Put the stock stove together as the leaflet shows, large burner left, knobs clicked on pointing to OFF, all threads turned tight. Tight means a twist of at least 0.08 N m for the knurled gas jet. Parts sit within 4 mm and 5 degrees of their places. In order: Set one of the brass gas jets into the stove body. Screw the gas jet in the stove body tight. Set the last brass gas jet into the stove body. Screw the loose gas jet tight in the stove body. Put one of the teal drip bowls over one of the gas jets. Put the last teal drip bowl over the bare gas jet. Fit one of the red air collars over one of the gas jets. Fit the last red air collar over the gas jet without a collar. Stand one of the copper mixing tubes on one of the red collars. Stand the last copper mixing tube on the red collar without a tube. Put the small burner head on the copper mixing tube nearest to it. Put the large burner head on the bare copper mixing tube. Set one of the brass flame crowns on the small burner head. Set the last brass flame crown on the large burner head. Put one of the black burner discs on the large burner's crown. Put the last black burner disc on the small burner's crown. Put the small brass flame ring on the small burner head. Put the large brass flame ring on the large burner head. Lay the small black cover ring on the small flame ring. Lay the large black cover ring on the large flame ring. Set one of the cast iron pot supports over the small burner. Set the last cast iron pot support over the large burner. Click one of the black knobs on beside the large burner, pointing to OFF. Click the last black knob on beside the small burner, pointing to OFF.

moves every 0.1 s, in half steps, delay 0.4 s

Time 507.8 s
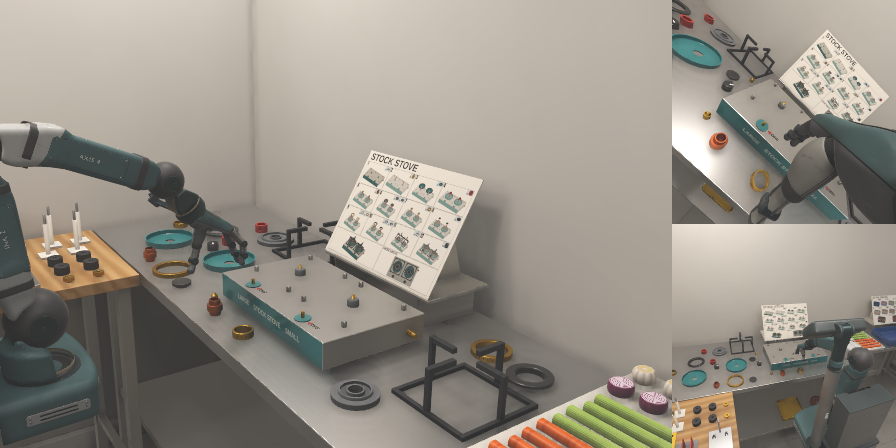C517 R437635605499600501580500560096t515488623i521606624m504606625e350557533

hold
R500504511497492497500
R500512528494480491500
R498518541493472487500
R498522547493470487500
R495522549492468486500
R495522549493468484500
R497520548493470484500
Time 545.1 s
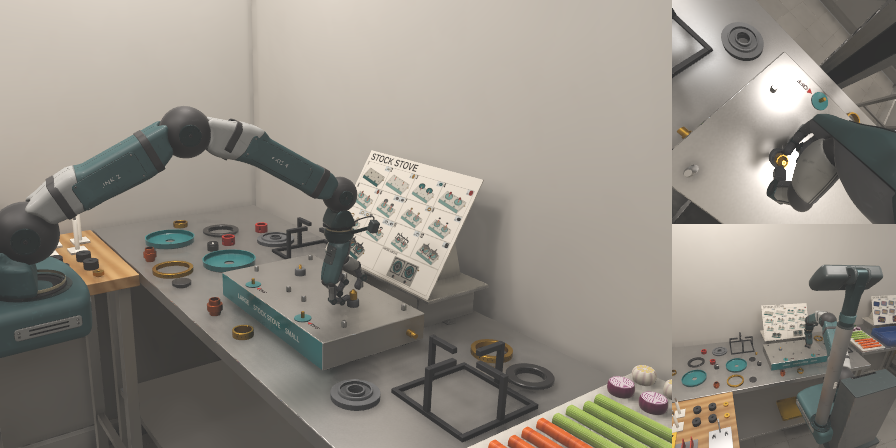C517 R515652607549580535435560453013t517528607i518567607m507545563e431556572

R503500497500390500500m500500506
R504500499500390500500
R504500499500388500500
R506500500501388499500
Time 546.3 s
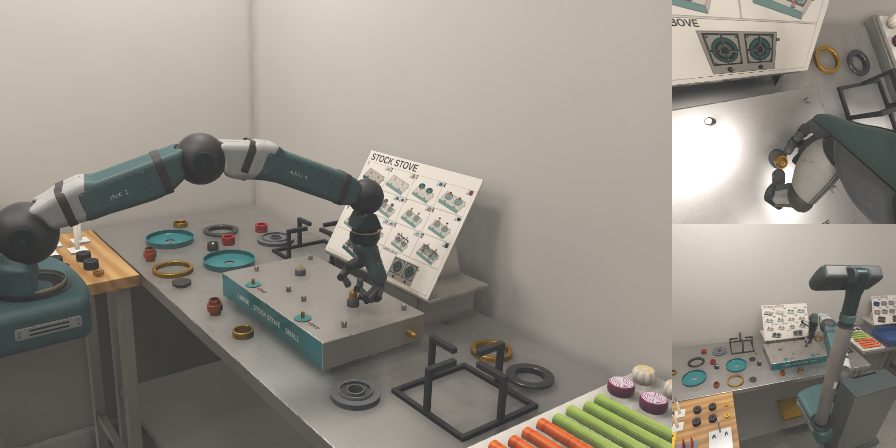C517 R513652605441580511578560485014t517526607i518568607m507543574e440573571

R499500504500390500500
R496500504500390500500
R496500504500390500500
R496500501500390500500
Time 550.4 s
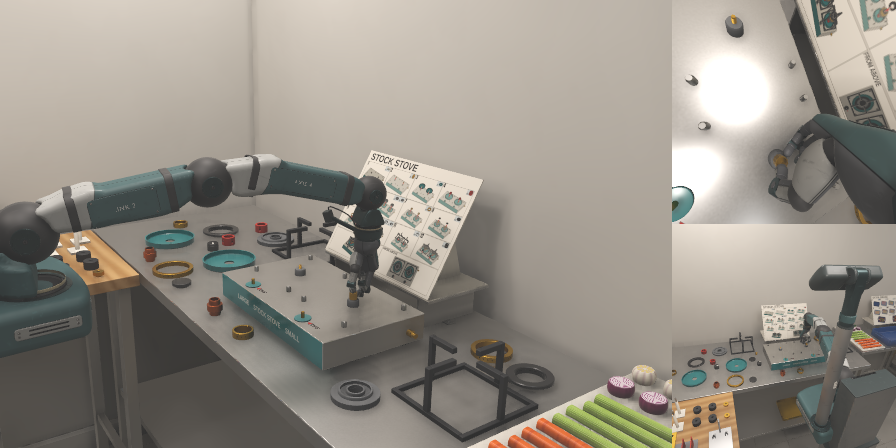C517 R514653604469580448541560568005t516533606i518562606m507544567e441582575

R496492499510490473500t500495501i499504501m500499503
R493494496514486461500t500494501m500499504
R494498497517486449500m500500504
R496500499519484442500
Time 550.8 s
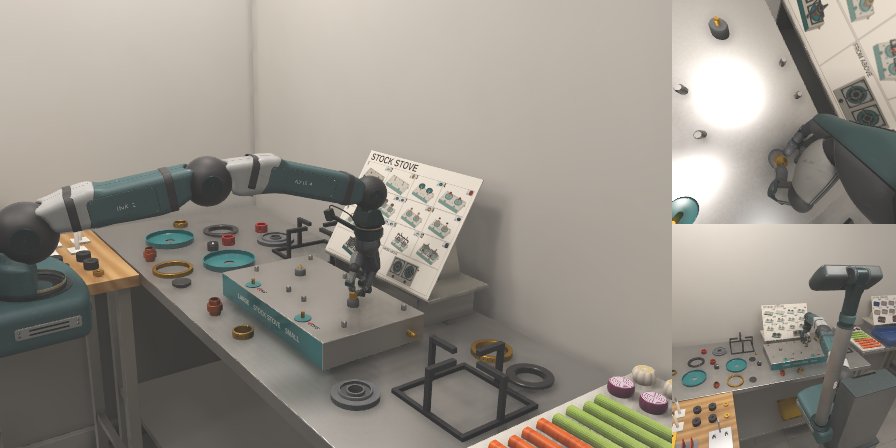C517 R514653604469581450544559568009t517530606i518565606m507544568e439576575

R494504500517484438500m500500502
R496506499516486442500
R499508499512488449500t500501499
R500508500507490462500t500501500
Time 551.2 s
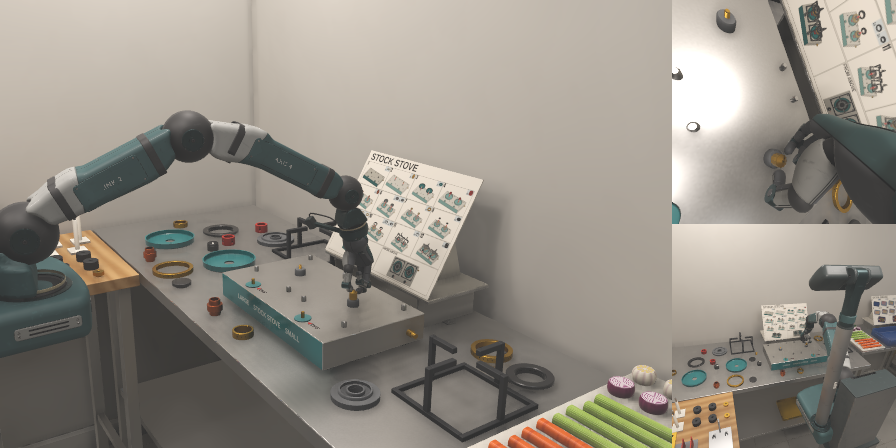C517 R515652604502591458552535578017t517525607i517569607m507544573e428551570

R500506500504494476500
hold
hold
R500500500500500500500
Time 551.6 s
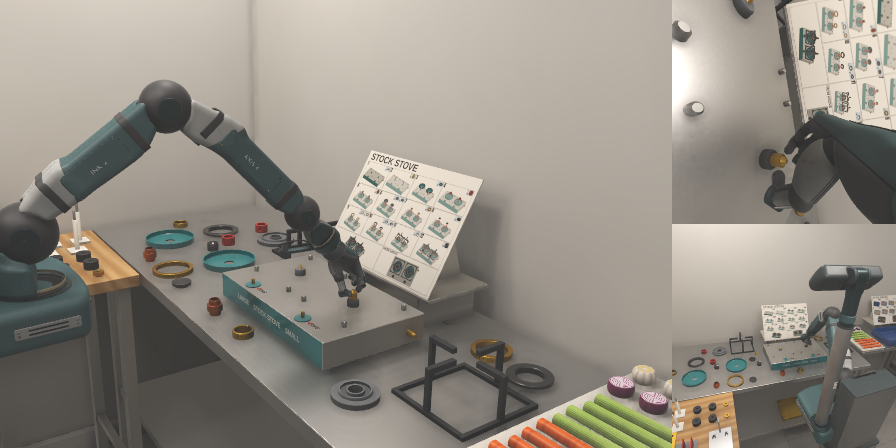C517 R516653604541586470552505585016t517525606i517569607m507543574e423544569

hold
R500500500t501505500i501496501
hold
Ri501495501
Ri500495500
Rt500501500i500495500
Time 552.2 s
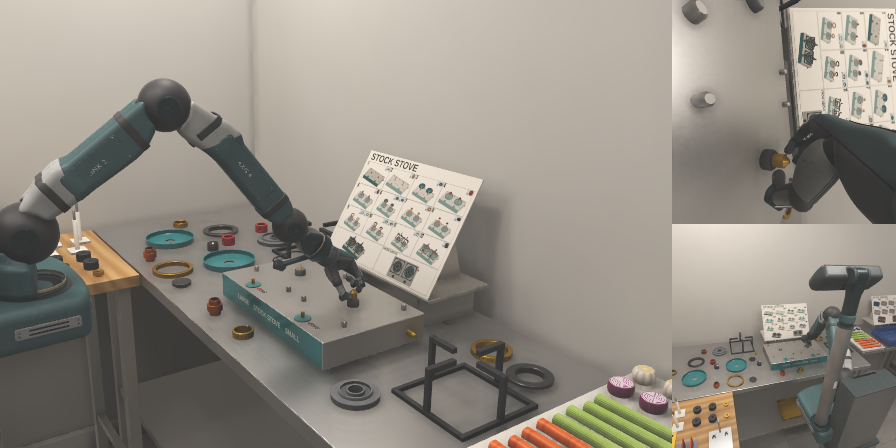C517 R516654604548583472550500586016t517525607i517569607m507543574e423544569

Rt500501500i500494500
Rt500502500i500497500
Rt500499499i500499499
Rt501508496i502491495m500500498
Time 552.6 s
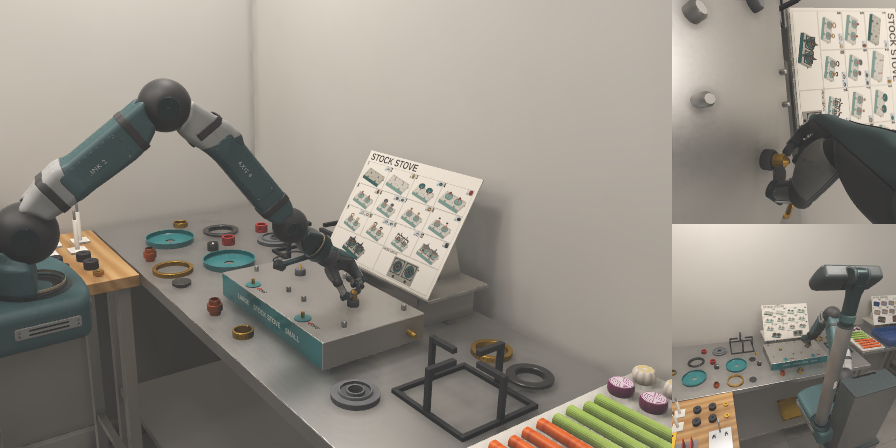C517 R516654604548583472550500586008t518530607i518563608m507543574e423544569

Rt502516491i504484489m500500497
R500500500t503521488i505479485m500500497
Rt502520489i504480486m500500497
Rt502521489i505478486m500500497
Rt502521488m500500497
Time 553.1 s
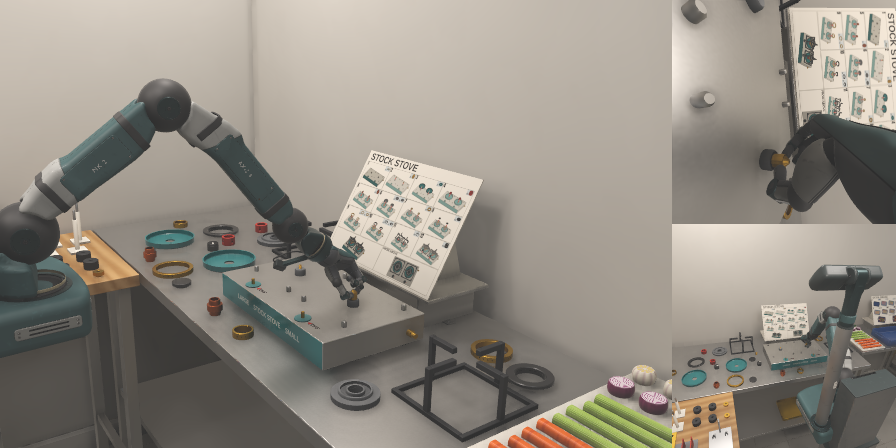C517 R516654604548583472551500586004t518533605i518560608m507543572e423544569

Rm500500497
R500500500501502501500
R500502500506508509500i505478484m500500497
R501502499510516516500
R501502499517524523500m500500497
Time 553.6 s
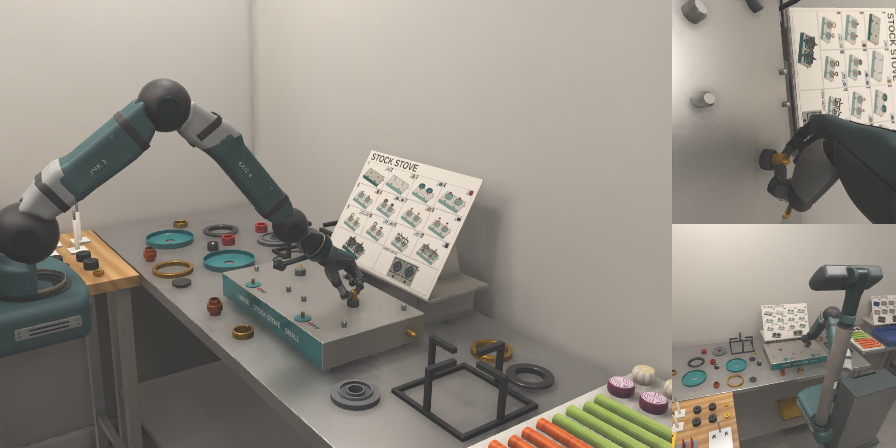C517 R516654604548583472551500586003t518533606i518559609m507543568e423544569

R501502499521534527500
R501502499525540528500
R500502497527544527500m500501499
R500502497530548524500
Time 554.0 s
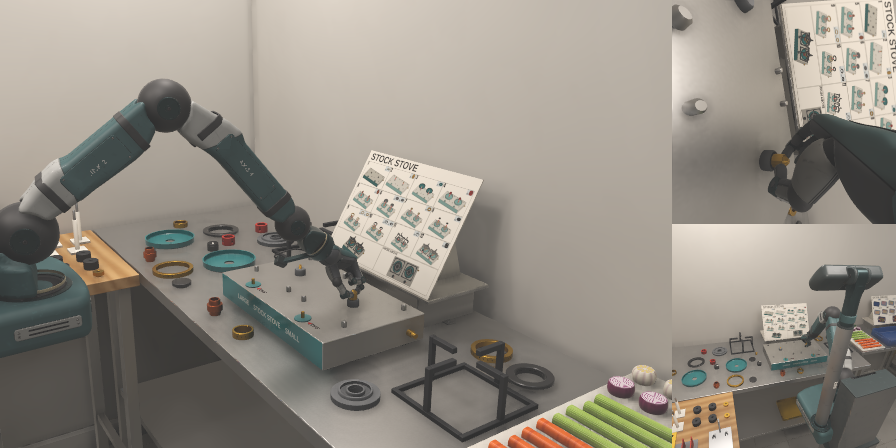C517 R516654604539588473558500582004t517533607i518559608m507544565e424544568

R499502499532550521500
R499502499534552517500
R499502499534552514500t508522486i505479485
R499502499537552512500
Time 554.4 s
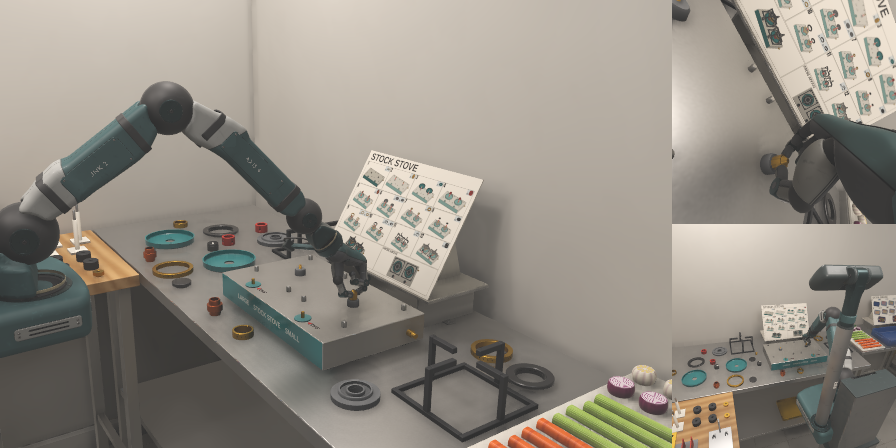C517 R515654604513598484580500560004t515533607i518559608m507544563e425545567

R497504500538550507500
R497504500538548502500
R497504503538544499500
R497504503537540497500
